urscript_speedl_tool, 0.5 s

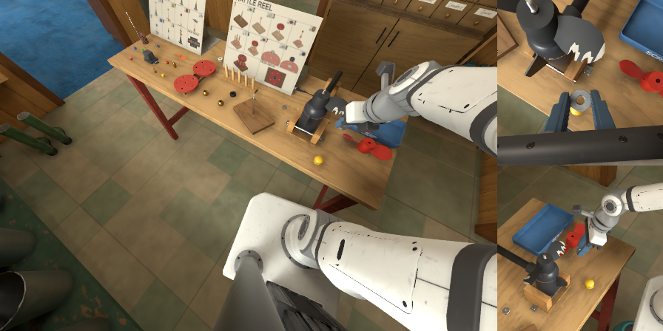R 300 410 340, -2 91 42, 100 1 3, 27. Camera 602, 0 90 43, 100 0 0

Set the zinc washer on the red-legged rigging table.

speedl(in_tool([-0.087, 0.100, 0.198, 0.10, 0.00, -0.22]), a=5)
rq_move(255)
